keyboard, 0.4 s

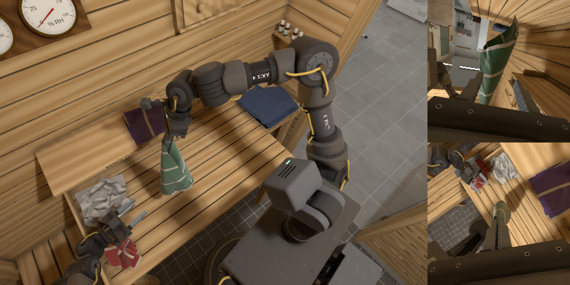R -130 632 412, -32 94 -10, -29 0 96, 2. L -275 938 288, 68 4 74, -74 0 68, 60. Base. Camera 1189, 2 85 53, 100 -2 0

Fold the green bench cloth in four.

-
